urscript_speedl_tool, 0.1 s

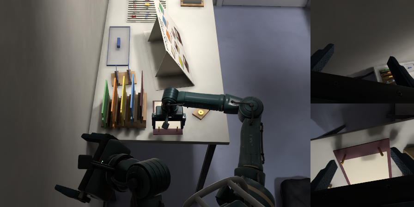R 74 1286 820, 0 100 1, -100 0 -1, 110. L -160 680 340, -75 52 40, 37 -17 91, 110. Base. Camera 1331, 1 81 59, 100 -1 0

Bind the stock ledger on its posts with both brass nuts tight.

speedl(in_tool([0.002, -0.001, 0.049, 0.00, 0.00, 0.00]), a=5) # right
rq_move(79) # right
speedl(in_tool([0.000, 0.000, 0.000, 0.00, 0.00, 0.00]), a=5) # left
rq_move(0) # left
set_base([0.000, 0.000, 0.00])
